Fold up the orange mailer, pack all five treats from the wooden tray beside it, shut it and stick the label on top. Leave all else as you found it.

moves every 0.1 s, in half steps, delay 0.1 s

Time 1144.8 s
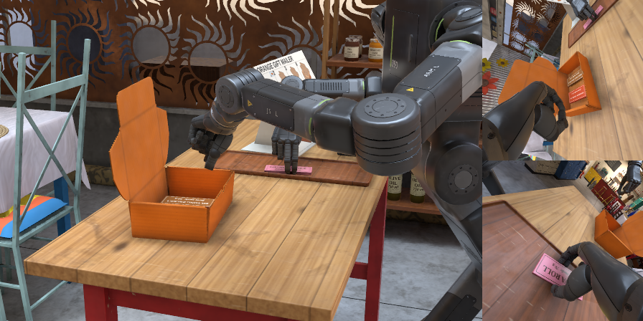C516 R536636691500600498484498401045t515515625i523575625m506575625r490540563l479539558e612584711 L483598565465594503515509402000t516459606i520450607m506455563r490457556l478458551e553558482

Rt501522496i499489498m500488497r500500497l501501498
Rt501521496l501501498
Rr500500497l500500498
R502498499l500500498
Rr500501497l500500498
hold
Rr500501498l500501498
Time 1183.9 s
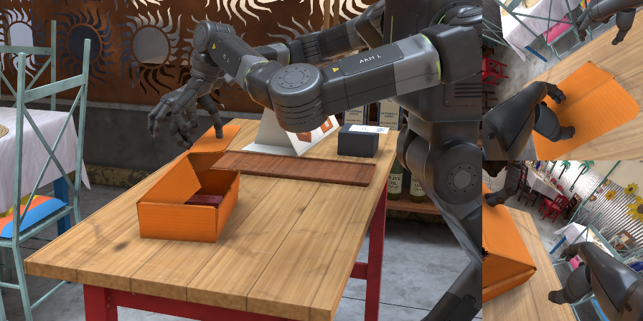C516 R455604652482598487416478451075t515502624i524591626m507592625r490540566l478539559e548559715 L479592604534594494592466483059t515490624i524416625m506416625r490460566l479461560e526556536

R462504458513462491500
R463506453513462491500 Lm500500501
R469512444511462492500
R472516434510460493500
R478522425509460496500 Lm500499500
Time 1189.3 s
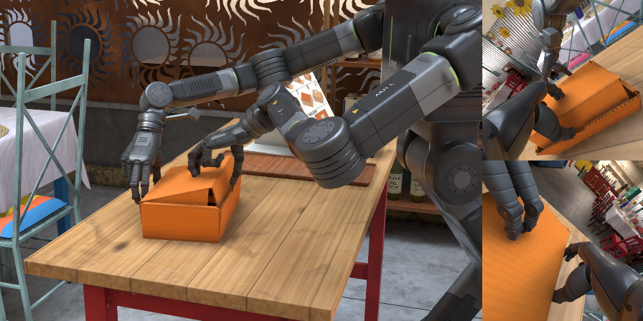C516 R448626610501600500475500403074t516502625i524591625m507591625r490540566l478539559e519565666 L487614602487599502597513482072t515494624i524408625m506406625r490460566l479461560e537575520

Rt499499499i500502500m500502500r500500501l500500501 L530512493497500485500i500503500m500506501
L530514493498500487500t500501500m500508500
Rl500500502 L524516495499500488500i499500500m500508500
L515516497499500491500i500499500
Rt500499500 L508514497m500505500
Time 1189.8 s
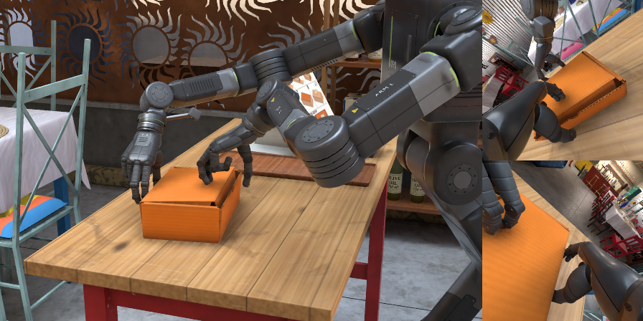C516 R448626610501600500474500403074t515502624i524592626m507591625r490540566l479539560e519565666 L493616601498600501598502482070t515495624i524411625m506411625r490460566l479461560e538576519

hold
R497482500 L506488498500500497500
R491454501 L510460497m500501500
R487428502 L513436498m500499500
R484420502 L513426498m500497500e482468499
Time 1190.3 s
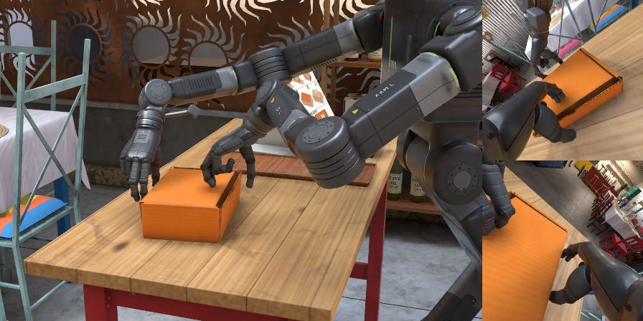C516 R446621610501600500474500403075t515502624i524592626m507592625r490540566l479539560e518562667 L495613601500600500598500482068t515496624i524411625m506414625r490460566l479461560e537574519

R488438501 L510442497m500497500
R493464500 L506466498
hold
R503498498 Lm500499500
hold
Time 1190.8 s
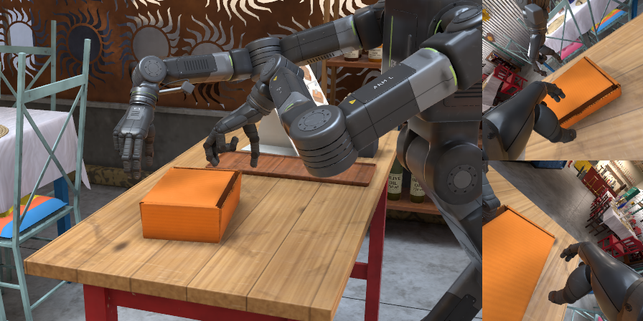C516 R444611610501600500474500403075t515502624i524592626m507592625r490540566l479539560e517558667 L496604601500600500598500482070t515496624i524411625m506411625r490460566l479461560e535571519

hold
hold
R503498500
hold
R503498500
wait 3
Re501508494 L502496499
Re505520486
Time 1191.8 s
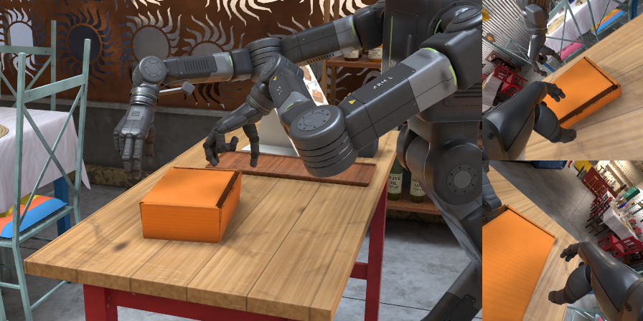C516 R444611611501600500474500403075t515502624i524592626m507592625r490540566l479539560e517559667 L496604601500600500598500482070t515496624i524411625m506411625r490460566l479461560e535571519

Re508528480
Re508528477 L503498500
Re507528475
Re507526473
Re508522470
